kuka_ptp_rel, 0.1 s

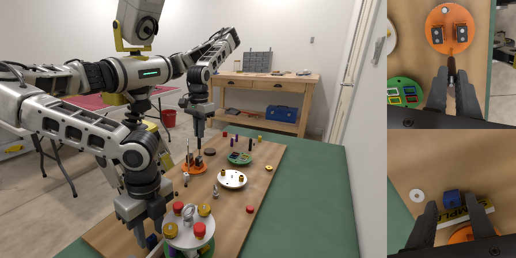R joints 102 63 -123 95 -86 67 -143, 439 -365 52, -1 0 -100, 13 99 0, 36. L joints 114 9 -113 108 -71 66 -17, 344 -12 143, 0 0 -100, -96 28 0, 11. Torso joints 375. Base. Camera 704 -578 424, -52 77 -36, 83 55 -2

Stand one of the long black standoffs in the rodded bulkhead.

R: PTP_REL {A1 -1.44, A2 0.08, A3 0.98, A4 -0.26, A5 -0.62, A6 -0.27, A7 0.02}
L: PTP_REL {A1 -1.68, A2 -0.80, A3 -1.52, A4 -0.35, A5 -2.01, A6 -1.54, A7 0.84}
L: GRIP(0.0)
SET_torso({t1 1.0})
